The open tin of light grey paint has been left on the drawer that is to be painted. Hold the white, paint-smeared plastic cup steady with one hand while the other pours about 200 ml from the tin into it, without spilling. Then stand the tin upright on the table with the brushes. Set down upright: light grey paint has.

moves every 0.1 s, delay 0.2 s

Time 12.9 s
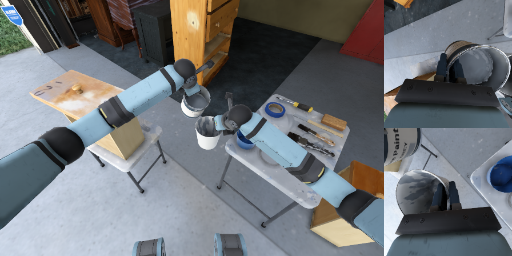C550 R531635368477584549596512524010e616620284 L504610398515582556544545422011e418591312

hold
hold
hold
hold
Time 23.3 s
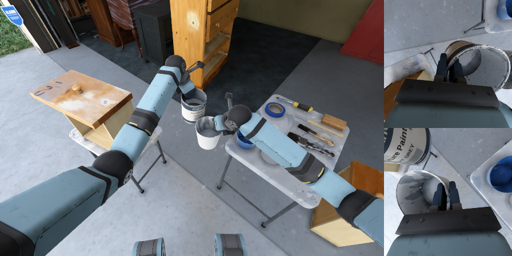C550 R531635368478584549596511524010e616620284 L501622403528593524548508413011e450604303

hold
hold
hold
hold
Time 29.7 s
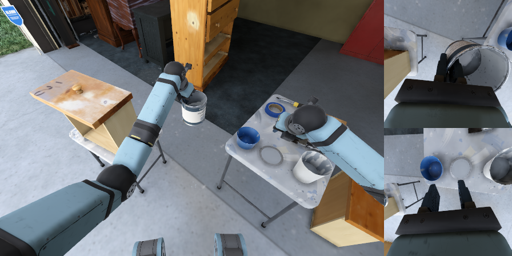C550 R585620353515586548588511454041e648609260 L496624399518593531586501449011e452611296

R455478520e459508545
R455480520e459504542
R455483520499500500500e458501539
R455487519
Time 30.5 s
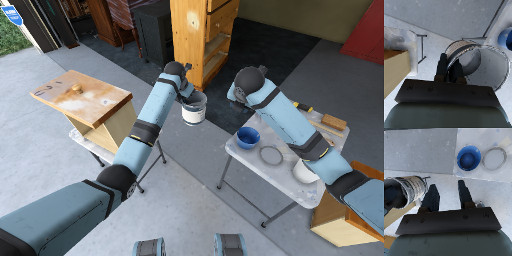C550 R545605370514588546588511454041e612614296 L496624399518593531586501449011e452611296

R459502518e462497517
R464505517
R471510515499500501500
R480516513
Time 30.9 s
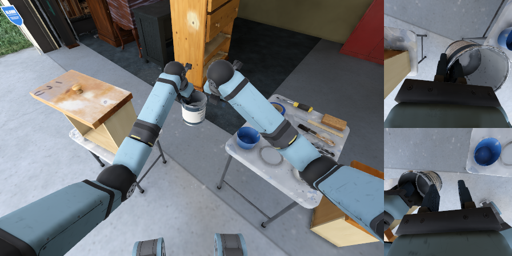C550 R527606378513588545588510454041e595611306 L496624399518593531586501449011e452611296

R488522511
R494524509
R496522507
R497518506
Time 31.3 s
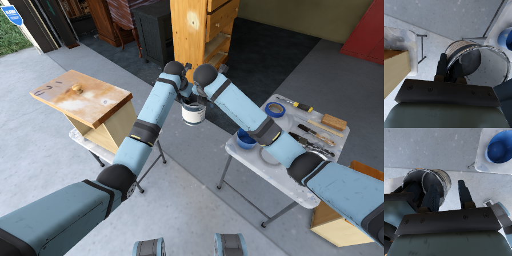C550 R519614384513589544588510453041e587611308 L496624399518593531586501449011e452611296

R497514505
R498510504
R499507502
R499503501
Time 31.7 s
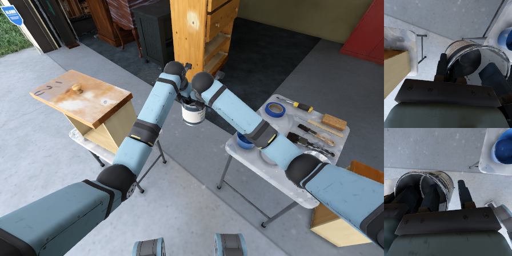C550 R517621387513589544588511453041e585612307 L496624399518593531586501449011e452611296

hold
hold
hold
R501500500500500500460
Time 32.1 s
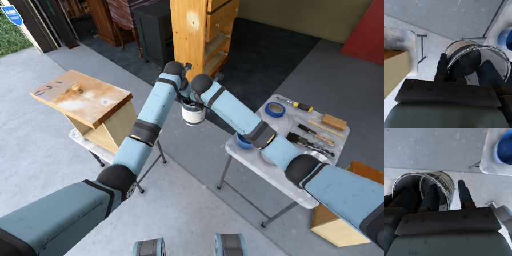C550 R517623387513589544588511453041e585612307 L496624399518593531586501449011e452611296

R501500500500500500460
R500500499500500500460
R500500499500500500461
hold
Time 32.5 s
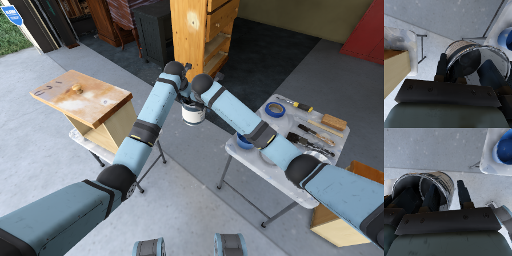C550 R517623388513589544588511453027e585612307 L496624399518593531586501449011e452611296

hold
R501498500
hold
hold
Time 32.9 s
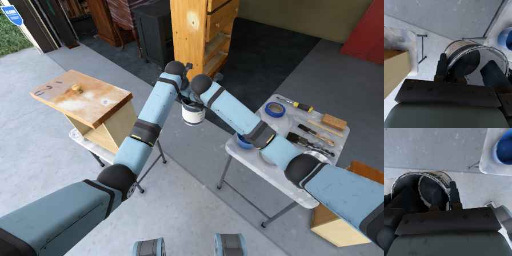C550 R517623387514589544588509454012e585612307 L497623399517593531586501448011e452611296

hold
hold
L498500500499499498527
L498502501
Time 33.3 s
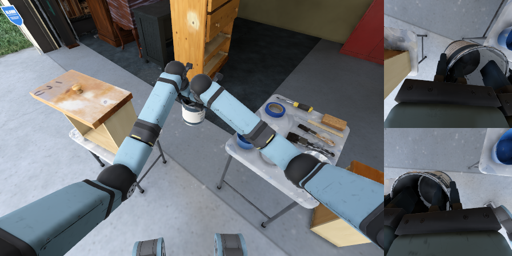C550 R517623387514589544588509454011e585612307 L497623399517593531586501448011e452611296

L498502501500500499500
L499501500500500499500
hold
L500497499
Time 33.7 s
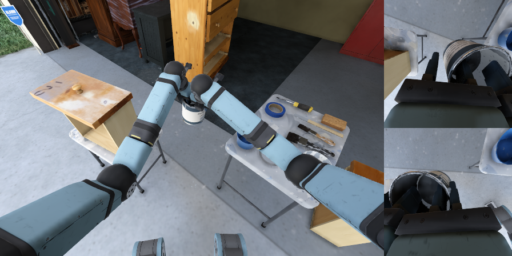C550 R517623387513589544588510453010e585612307 L496624399518593531586501449038e452611296

L499493498
L497485498
L495477498
R502498500 L490471500
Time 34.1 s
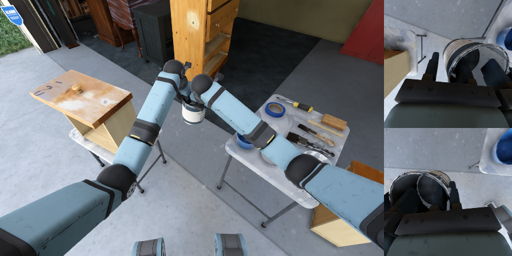C550 R517623387513589544588510453010e585612307 L496622399518593531586500449038e452611296

R506498500 L484470504
R514498501 L476472511e487487514
R529501502 L465474518e480484518
R536500502501500500500 L463479520
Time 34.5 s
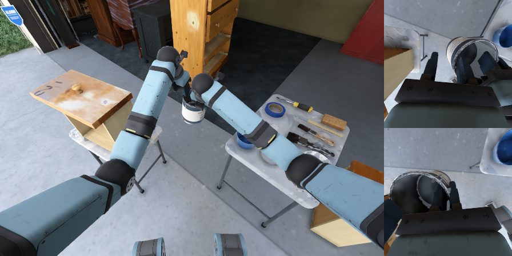C550 R518622387512589544588511455010e586612307 L492610399519593531586499449041e452608299

R542499503e530502490 L466483519
R546496504500499500500e532501489 L473486516
R548497503500498500500 L482491511
R549498504500497499500 L491495506
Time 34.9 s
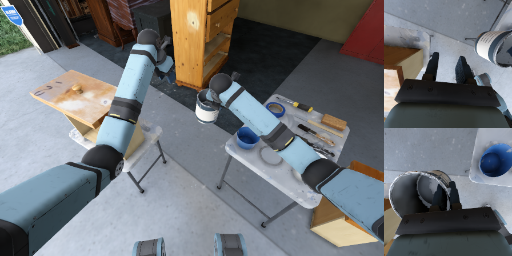C550 R535623389513589544588510454010e597613304 L475601408519593531586500449038e443601306

R550498504500497499500 L497498502
R549498504500497499500
R550499504500497499500 L500500499
R551499504500497499500e531492486
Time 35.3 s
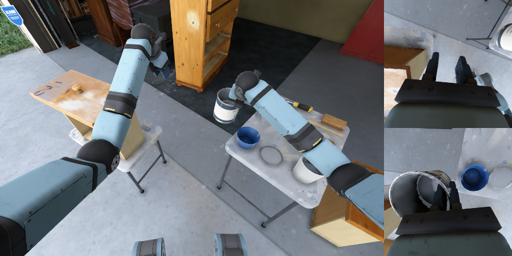C550 R557623391513589544591508458010e613611299 L472599410518593531586500449038e441598308

R551498504500497499500e529492486
R550498503500497498500e529490487
R550498503500497498500e528488487
R550498504500497499500e526487487
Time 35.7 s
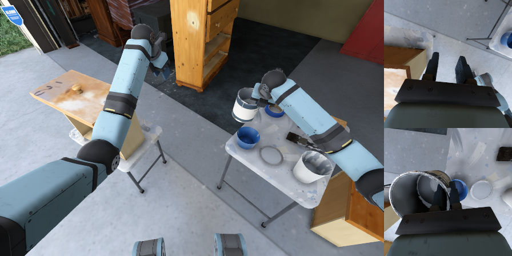C550 R580623393513589544593505463010e627607293 L472599410518593531586500449038e441599308

R550498504500497499500e524487487
R545503503500497499500
R538508502500498499500
R529516502500498499500
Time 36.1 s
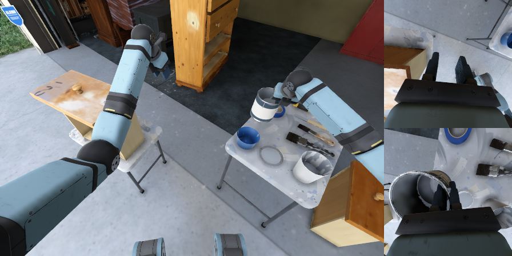C550 R602623395513589544595502468010e639602288 L472599410518593531586500449038e441599308

R520524502
R515531500
R511533500
R509533500500499500500
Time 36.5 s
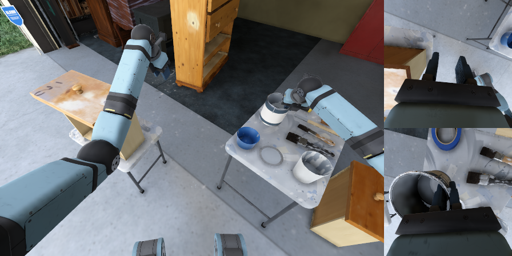C550 R614633397513589544595500470010e644600283 L472599410518593531586500449038e441599308

R508533499
R507530499e494510497
R505525500
R503518500
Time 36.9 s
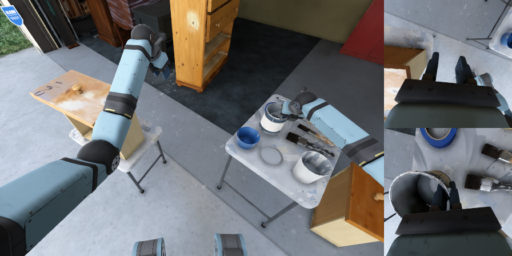C550 R619649397514589544596500471010e642603281 L472599410518593531586500449038e441599308

R501511499
R500506499
R500503500
R499503500
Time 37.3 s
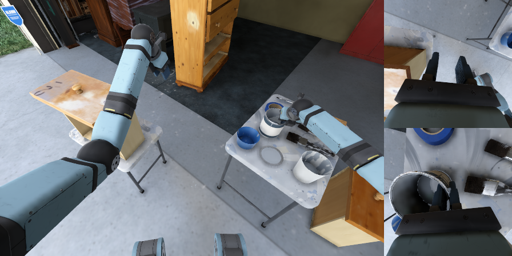C550 R620656397513589544596500471010e640606280 L472599410518593531586500449038e441599308

hold
hold
hold
hold
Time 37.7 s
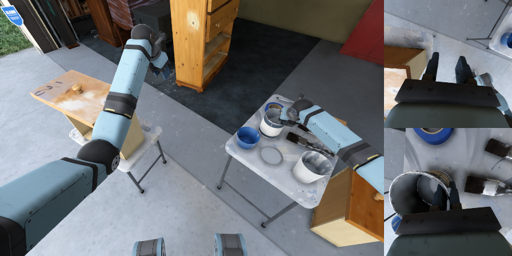C550 R620656397513589543596500471010e640606281 L472599410518593531586500449038e441599308

hold
R499504500500499500534
hold
hold
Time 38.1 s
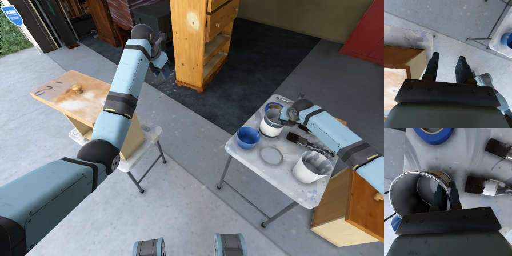C550 R620656397513589543596500471010e640606281 L472599410518593531586500449038e441599308

hold
hold
hold
R500498499
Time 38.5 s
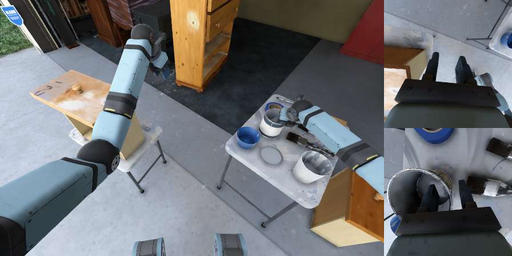C550 R620657397513589543596500472044e640606281 L472599410518593531586500449038e441599308

R500492498
R499485496
R498475492
R496468485
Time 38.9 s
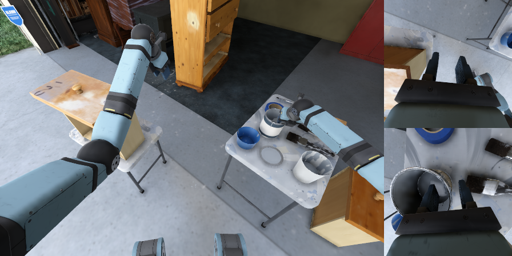C550 R620655396513589543596500472044e641605280 L472599410518593531586500449038e441599308

R493466476
R491468469e518492480
R490472466
R491478468
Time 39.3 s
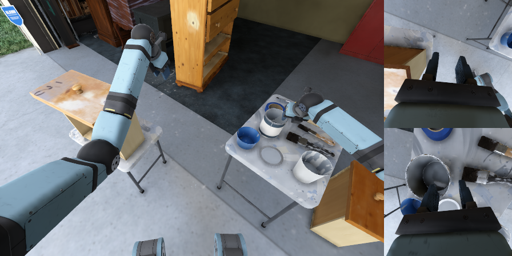C550 R618641388513589544596500472044e647601276 L472599410518593531586500449038e441599308

R493485477
R496492487
R499497495
hold
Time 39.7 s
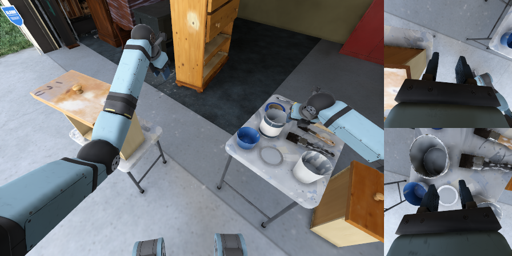C550 R614632376513589544596500472044e654598268 L472599410518593531586500449038e441599308

hold
hold
hold
hold
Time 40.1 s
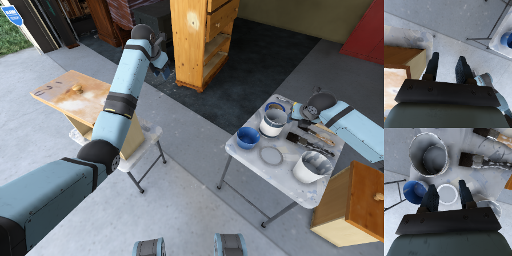C550 R614632375513589543596500472044e655597267 L472599410518593531586500449038e441599308

hold
hold
hold
hold
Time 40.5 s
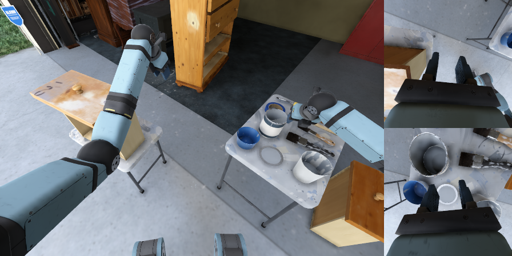C550 R614632375513589543596500472044e655597267 L472599410518593531586500449038e441599308

hold
hold
hold
hold
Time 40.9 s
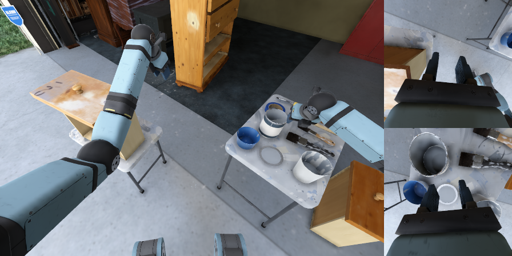C550 R614632375513589543596500472044e655597267 L472599410518593531586500449038e441599308

hold
hold
hold
hold
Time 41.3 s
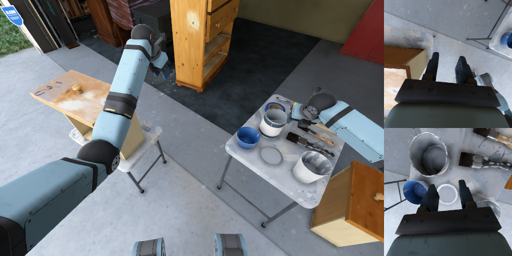C550 R614632375513589543596500472044e655597267 L472599410518593531586500449038e441599308

done
